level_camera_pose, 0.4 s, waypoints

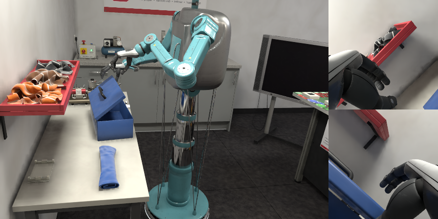R -325 513 1741, -47 86 -19, -80 -51 -33, 74, tips 16 -6 124, 21 84 125, 4 82 125. L -207 369 1412, -33 94 -4, 94 33 9, 23, tips 15 -27 124, 21 -66 125, 4 -66 125. Base. Camera 768, 2 37 93, 100 -6 0
R419628685453586481420449467074t500500500i500500500m500500500 L448592603467594496594533509023t500500500i500500500m500500500 B500500500

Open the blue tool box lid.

R413623684462591484416458465060t500503500i500487500m500487500
